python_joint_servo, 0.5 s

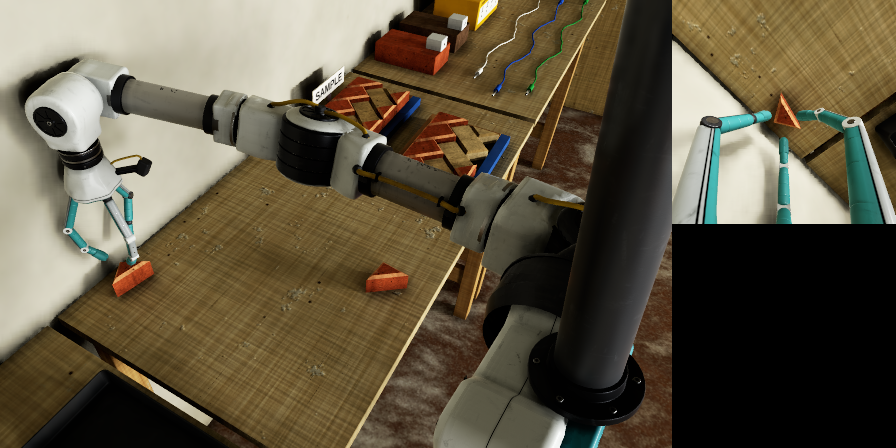R joints 99 1 -73 28 -105 98 92, 751 4 82, 0 0 -100, -41 91 0, 45, tips 0 -29 200, 25 14 199, -25 14 199. Torso joints 233. Base. Camera 50 309 774, 43 -59 -69, -81 -59 0
arm.servo_j([1.727, 0.019, -1.278, 0.491, -1.830, 1.718, 1.605])
arm.gripper.move(0.045)
arm.move_thumb(0.000, -0.029, 0.200)
arm.move_index(0.025, 0.014, 0.199)
arm.move_middle(-0.025, 0.014, 0.199)
torso.move(0.233)
base.move(0.000, 0.000, 0.000)

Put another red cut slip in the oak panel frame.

arm.servo_j([1.706, 0.015, -1.287, 0.490, -1.839, 1.692, 1.598])
arm.move_thumb(0.000, -0.029, 0.199)
